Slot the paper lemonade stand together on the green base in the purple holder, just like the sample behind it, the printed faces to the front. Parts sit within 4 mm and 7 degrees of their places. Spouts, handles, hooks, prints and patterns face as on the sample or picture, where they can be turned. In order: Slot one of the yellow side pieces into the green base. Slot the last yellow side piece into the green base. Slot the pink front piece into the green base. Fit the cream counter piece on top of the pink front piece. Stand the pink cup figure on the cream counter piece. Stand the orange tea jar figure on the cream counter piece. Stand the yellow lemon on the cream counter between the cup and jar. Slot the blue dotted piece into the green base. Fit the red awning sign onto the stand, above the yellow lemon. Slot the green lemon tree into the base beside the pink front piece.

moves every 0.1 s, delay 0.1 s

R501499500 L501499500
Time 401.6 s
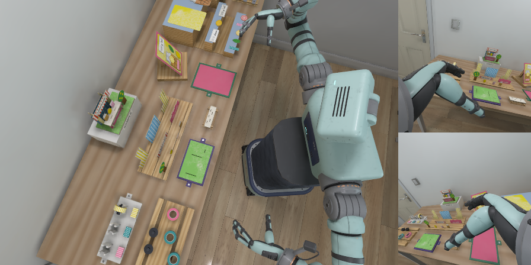C574 R547661387464547419409503542081t513490603i518589604m503590605e607704444 L538676239485557580598502518080t513510603i518411604m503411605e614700174

R502496500 L502496500
R503490500500500501500e505491500 L503490500e506486499
R504484500e510483501 L503483500500500501500e512475500
R505478500e511477501 L504477500e512469500
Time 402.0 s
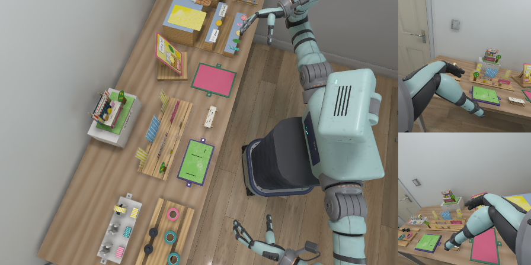C574 R547658387464546419409502542081t513490603i518589604m503590605e608702445 L538673239485557581598502517080t513510603i518411604m503411605e615698174

R504474500e509473501 L504474500e511466500
R501473501e510470501 L502473500e511462500
R500475501e510472501 L500476500e510464500
R500477500e509473501 L500477500e509467501
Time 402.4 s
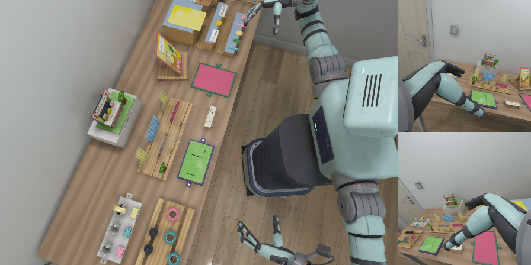C574 R549647388464546419409502541081t513490603i518589604m503590605e612690445 L539662240484557581598503517080t513510603i518411604m503411605e620682174

R500481500e508478501 L501481500e507473501
R501483500e506482500 L501483499e506477501
R501481500e507479500 L500481499e506474501
R501478500e509475501 L501478500e507469501
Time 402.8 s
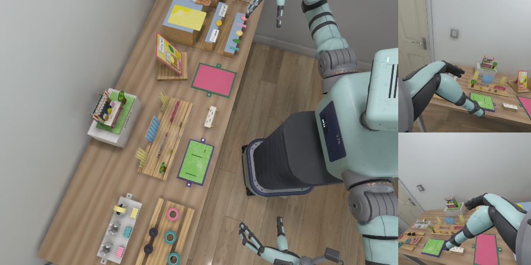C574 R548638388464546419409502541081t513490603i518589604m503590605e616680445 L539654239484557581598502517080t513510603i518411604m503411605e623670175

R501480500e507477501 L501480500e506471501
R501484500e505482500 L501484500e505477501
R500482500e506479500 L500482500e505474501
R499479500e507475500 L500479500e506470501
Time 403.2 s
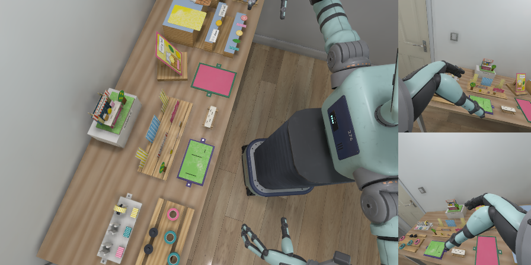C574 R548630388464546419409502541081t513490603i518589604m503590605e619670445 L539646240484557581598502517080t513510603i518411604m503411605e626658175

R500479500e507474501 L500479500e505469501
R501481500e506477500 L500481500e505471501
R500486500e506481500 L500486499e505475501
R499492500e505488500 L500492499e504483500
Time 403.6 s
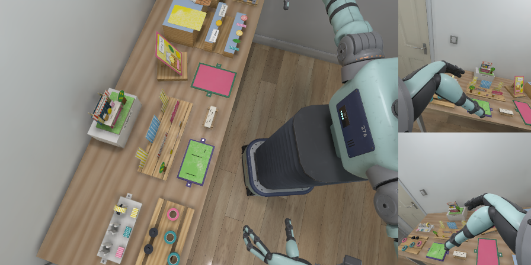C574 R548622387464546419409502541081t513490603i518589604m503590605e622659446 L538637239484557581598503517080t513510603i518411604m503411605e628644176

R499498500500500499500 L500498500e501495500
hold
L500499500500500499500
hold
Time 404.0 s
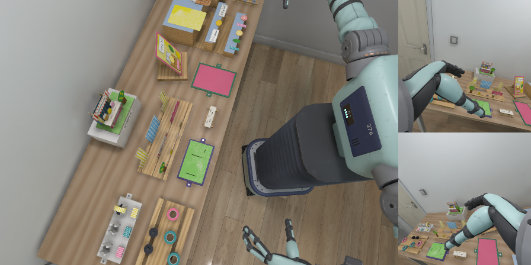C574 R547622387465547419409503541081t513490603i518589604m503590605e623656446 L538637239485557581598502517080t513510603i518411604m503411605e629641176

L502497500
R503497500 B501502499
B506509495
B513520489
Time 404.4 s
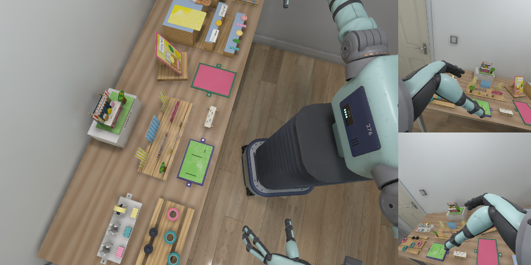C574 R547622388464547419409503542081t513490603i518589604m503590605e623656445 L538637240485557580599502517080t513510603i518411604m503411605e629640175

B520530483
B525538478
B530545474
B534550471
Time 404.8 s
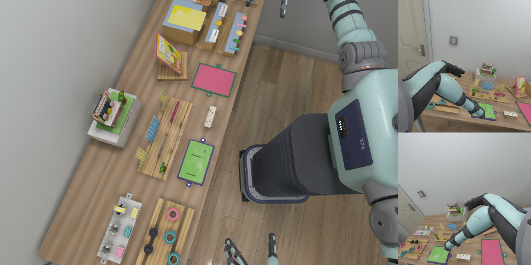C574 R543621378460547421412503547081t513490603i518589604m503590605e622655434 L525637230490557581599502511080t513510603i518411604m503411605e615641164

B535552470
B534551471
B532547473
B529542475
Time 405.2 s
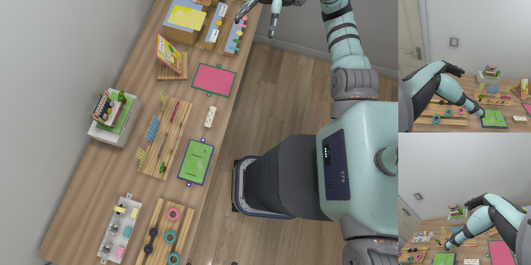C574 R535621364454547425416503554081t513490603i518589604m503590605e619656412 L506637219496557582600502503080t513510603i518411604m503411605e587640144

B524536479
B518527485
B511517491
hold
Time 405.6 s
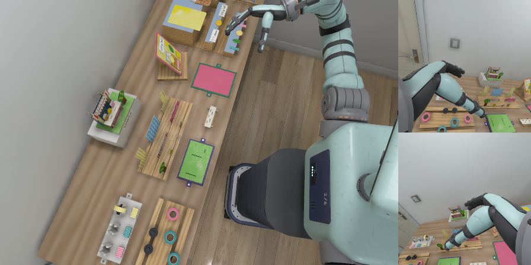C574 R528621353449547428420503559081t513490603i518589604m503590605e615656397 L489637210502557582600501497080t513510603i518411604m503411605e566640131

hold
hold
hold
hold
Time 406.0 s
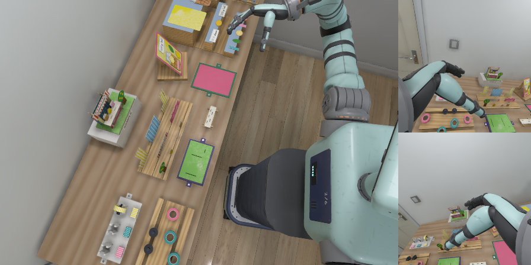C574 R530621355448547428420503560081t513490603i518589604m503590605e615656395 L490636212502558582600502496080t513510603i518411604m503411605e565640130

hold
hold
hold
hold
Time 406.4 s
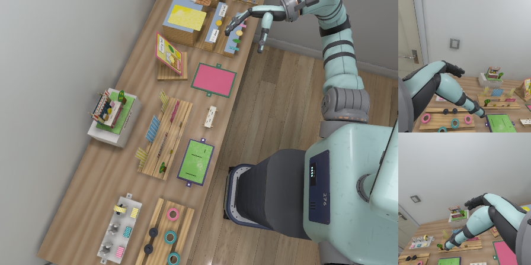C574 R528621354449547428420503559081t513490603i518589604m503590605e615656395 L488637211502557582600501496080t513510603i518411604m503411605e564640130

hold
Rt500503501i500497501m500497500 L501504502t500497501i500503501m500503500
Rt500509501i500491501m500491500 L499511505499501500500t500492501i500509501m500509500
Rt500512501i500489501m500488500 L498521509497503500500t500488501i500511501m500512500
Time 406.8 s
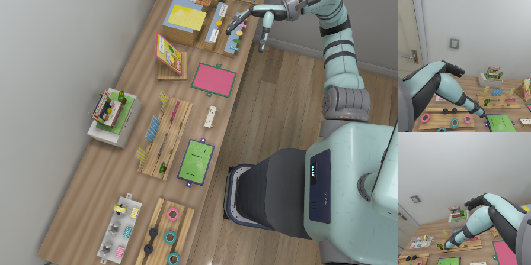C574 R529621354448547428420503559081t513491604i518587605m503588605e615656395 L489639212502558582600502496080t513509604i518413605m503412605e564640130

Rt500512500i500488500m500488500 L497531514496504501500t500488500i500512500m500512500
Rt500511500i500490500m500488500 L496538518496504501500t500489500i500510500m500512500
Rt500511500i500489500m500488500 L496541519496504500500t500489500i500511500m500512500e481518504
Rt500513500i500489500m500488500 L496543520495505500500t500487500i500511500m500512500
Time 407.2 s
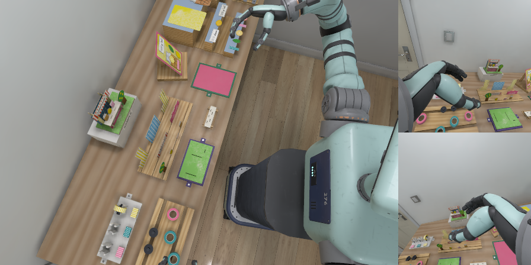C574 R529621354448547428420503560057t513504605i518574606m503575605e615656395 L487651217506561579600502491057t513496605i518426606m503425605e561640131

Rt500512500i500489500m500488500 L496544520495505501500t500488500i500511500m500512500
Rt500511500i500489500m500490500 L496544519495504501500t500489500i500512500m500512500
Rt500503500i500494500m500495500 L496543519495504501500t500490500m500508500
Rt500503500i500496500m500496500 L497543520495505501500t500497500i500507500m500505500
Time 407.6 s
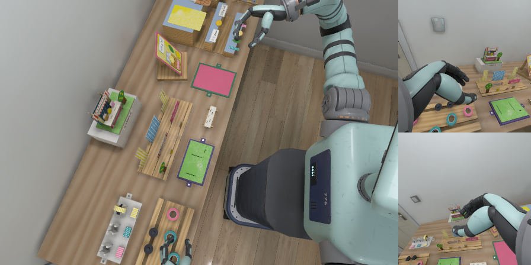C574 R528621354448547428420503560030t513518605i518561606m503560605e615656395 L485672226511567573599502484030t513482605i518440606m504440605e551654134

Rt500502499i500497499 L497543520495505501500t500496500m500504500
Rt501511498i500492498m500496499 L496543520495504500500t500497499i500504499m500502499
Rt500502500i500498500m500499500 L495543519495504500500t501486496i500510497m500505498
Ri500502501m500501500 L496540518495504501500t500498500i500502500m500501500
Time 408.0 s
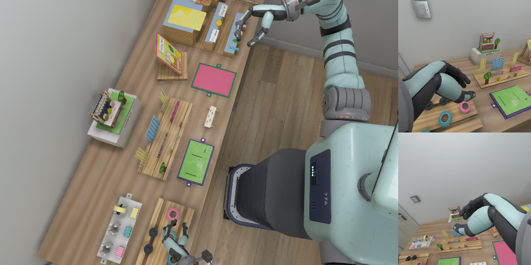C574 R529621354448547428420503560017t513525604i518553604m504555605e615656395 L483694236517573566597501475016t513476604i518448605m504447605e544668141

Ri500504501 L497535516496504501500t501492498i500505499m500503500
Rm500501500 L499524511t499505502i500495501m500498501
L500513506498501501500
L500505502
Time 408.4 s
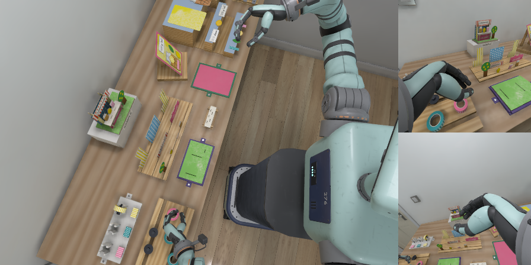C574 R528621354448547428420503560021t513523605i518556606m503557605e615656395 L481708243519576562596500471009t513471604i518450605m504448605e540678148

L501500500500500500500
hold
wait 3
R502498499 L501498498
R502497498 L501497498
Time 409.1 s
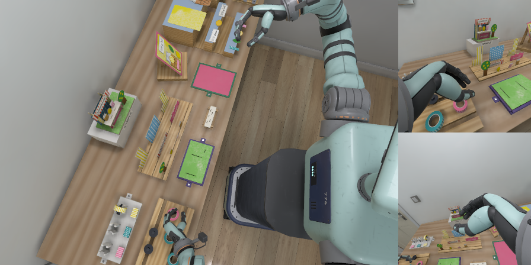C574 R529621354448547428420503560021t513523605i518556606m503557605e615656395 L481709243519577561595500470015t512474605i518447605m504447605e539679149

hold
hold
hold
R501498499499500500500
R501499496496499500500
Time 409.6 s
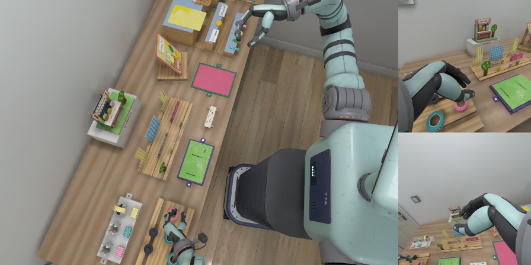C574 R529621354448547428420503559021t513523605i518556606m503557605e615655395 L481709243519577561595500470015t512474605i518447605m504447605e540679149

R500499491490497499500e499503500
R499499486483495497500e499503500
R498498482475494496500e500507500
R498496479466493494500e499509499
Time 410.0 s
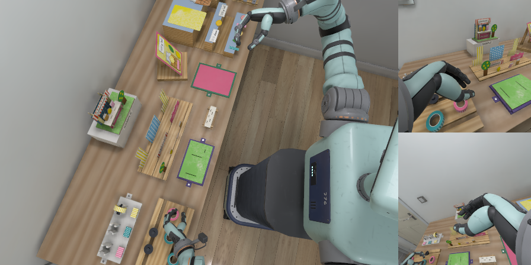C574 R528621350453536420417514555021t513523605i518556606m503557605e614656395 L481709243519577561595500470015t512474605i518447605m504447605e539679149

R498493478458491490500e497510499
R498489480450490486500e498513499
R497486486443490482500e498514498
R494483494436490477500e498515498
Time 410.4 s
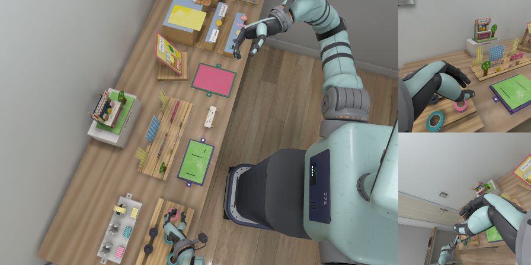C574 R527617341465486407418552523021t513522605i518556606m503557605e613661395 L481709243519577561595500470015t512474605i518447605m504447605e539679149

R488485504430489471500e496517497
R482490516425488466500e495518496
R475501526421487461500e497518496
R468517533418486457500e496520495
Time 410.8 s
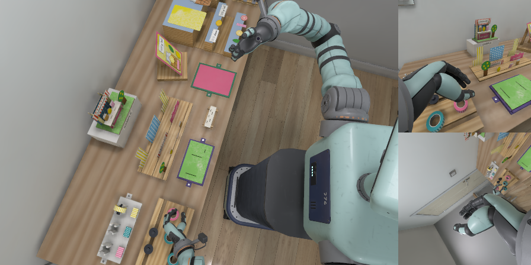C574 R523609342459428444443568453021t513522605i518556606m503557605e612668394 L481709243519577561595500470015t512474605i518447605m504447605e539679149

R463535535418486455500e496518495
R462554531417488454500
R465571522419490453500
R472583509421492453500
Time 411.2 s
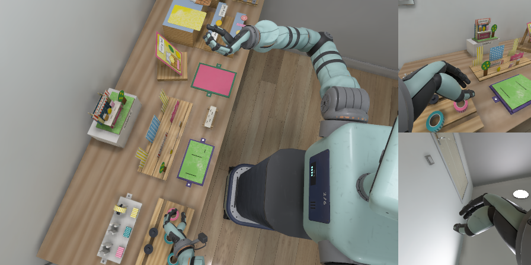C574 R506622359415451521483488402021t513522605i518556606m503557605e610676391 L481709243519577561595500470015t512474605i518447605m504447605e539679149

R482590496425495453500
R493591484431498454500e497512494
R503585475439501455500
R512576469447503457500
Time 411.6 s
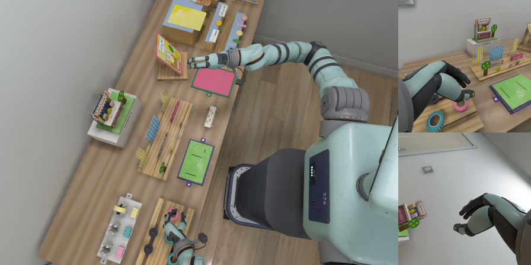C574 R494663361412547512452420464021t513522605i518556606m503557605e609684388 L481709243519577561595500470015t512474605i518447605m504447605e539679149

R519565466455504460500
R522552466463504464500e497507496
R522540470471504470500e497506496
R520529476479503475500e497504498
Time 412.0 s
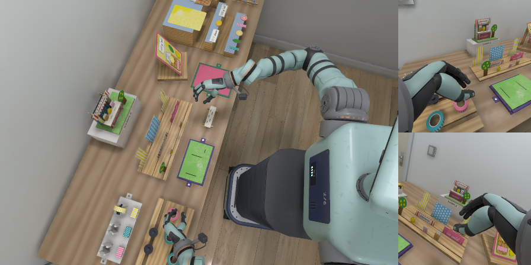C574 R501697346455581462411459519021t513522605i518556606m503557605e608689385 L481709243519577561595500470015t512474605i518447605m504447605e539679149

R516519483486502482500e497502499
R510510489492501489500e498501500
hold
R501499499
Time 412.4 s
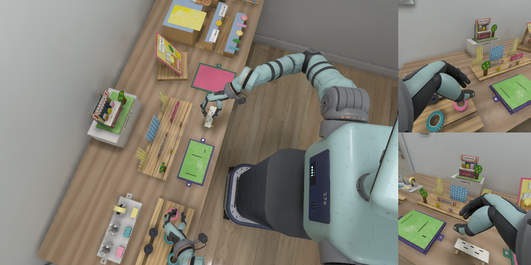C574 R510709335479577440405498530021t513522605i518556606m503557605e608690384 L481709243519577561595500470015t512474605i518447605m504447605e539679149

R500498500500500500500
R501498500
R501498500
R496497498
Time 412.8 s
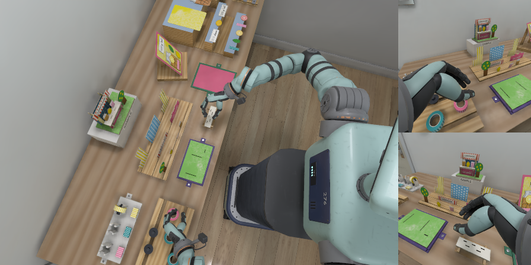C574 R510709335481577439405500530021t513522605i518556606m503557605e608690384 L481709243519577561595500470015t512474605i518447605m504447605e539679149

R489496495
R478494491501500499500
R466492486502500498500
R457491482504500497500
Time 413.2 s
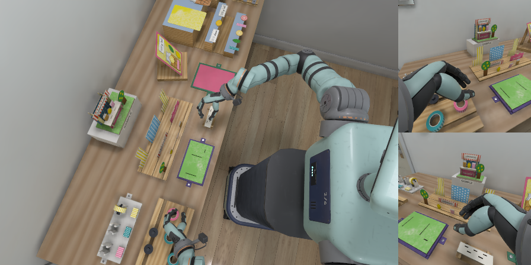C574 R505708333482577439405501530021t513522605i518556606m503557605e601691384 L481709243519577561595500470015t512474605i518447605m504447605e539679149

R453491480505500497500
R452492480506500496500
R452494480506500496500e441495474
R451496479506500496500e444494469
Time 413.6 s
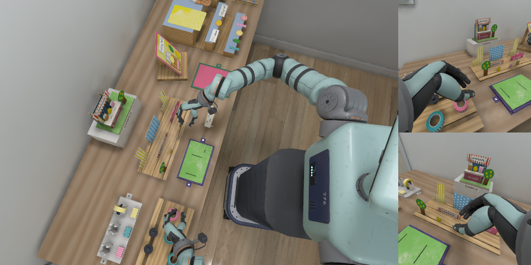C574 R484706325487582444405504530021t513522605i518556606m503557605e575690378 L481709243519577561595500470015t512474605i518447605m504447605e539679149

R451498479506500496500
R451500480506500496500
R452502480506500496500
R455503481505500497500
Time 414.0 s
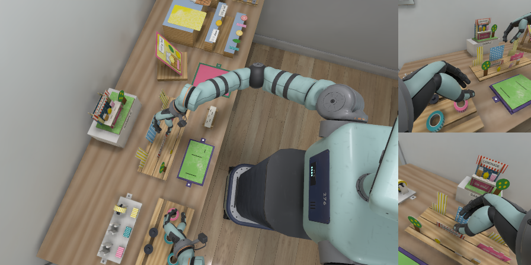C574 R462706316493587452405509529021t513522605i518556606m503557605e552685364 L481709242519577561595500470015t512474605i518447605m504447605e540679149

R459504483504500498500
R469504487
R481502492501501501500
R492500497
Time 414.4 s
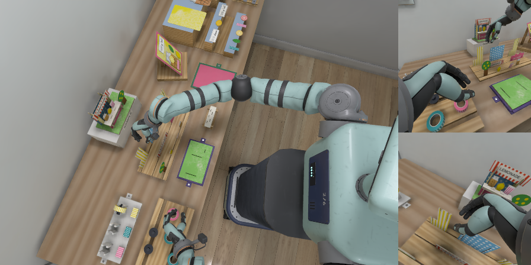C574 R444708309498590457405512529021t513522605i518556606m503557605e537678348 L481709242519577561595500470015t512474605i518447605m504447605e540679149

hold
R501499501
hold
R501499500
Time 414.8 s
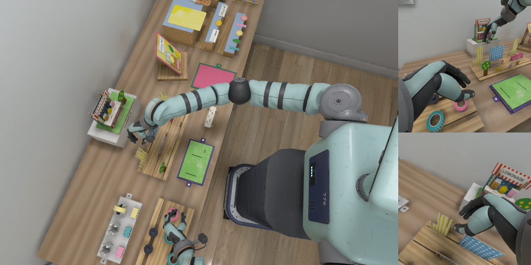C574 R442708308497590457405511530021t513522605i518556606m503557605e535677345 L481709242519577561595500470015t512474605i518447605m504447605e540679149

R501502498
R500506496
R499511492
R498515488
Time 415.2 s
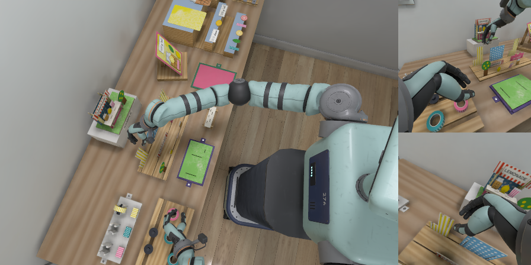C574 R441709307496590457405511530021t513522605i518556606m503557605e535677344 L481709242519577561595500470015t512474605i518447605m504447605e540679149

R498517486
R499517485
R500514488
R500509493500500500500
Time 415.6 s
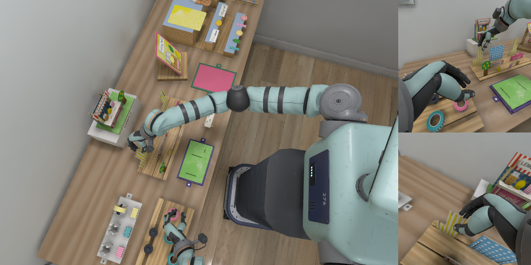C574 R440718300497590457405511530021t513522605i518556606m503557605e534679338 L481709242519577561595500470015t512474605i518447605m504447605e540679149

R501504496
hold
hold
Rt500502500i500498500m500498500
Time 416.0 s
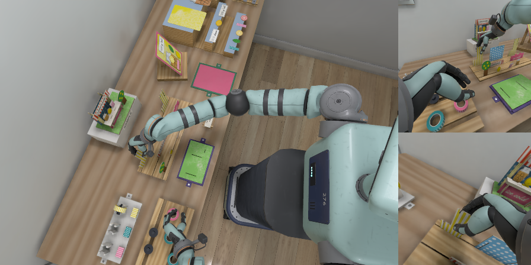C574 R439721298497590457405511530021t513522605i518556606m503557605e534680336 L481709242519576561595500470015t512474605i518447605m504447605e540679149

Rt500506500i500494500m500495500
hold
Rt500505500i500494500m500495500
Rt500505500i500494500m500495500
Rt500505500i500494500m500495500
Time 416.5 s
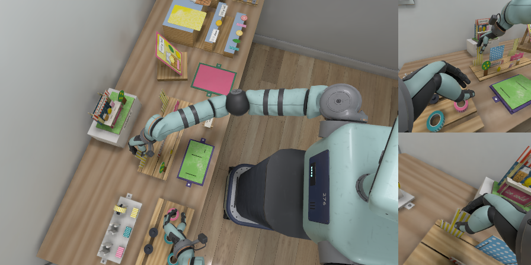C574 R439721298497590457405511530011t513528605i518551606m504552605e534680336 L481709242519576561595500470015t512474605i518447605m504447605e540679149

Rt500505500i500493500m500495500
Rt500505500m500495500
Rt500505500i500496499m500495500
R501494501t500504498i500496498m500500499
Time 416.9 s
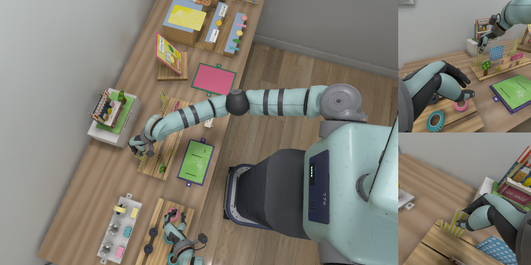C574 R439721298497590457405511530000t513532605i518545606m503546605e534680336 L481709242519576561595500470015t512474605i518447605m504447605e540679149

R500489501t500505498
R500485501m500501499
R500484501t500504498
R501489501i499497499m500498499
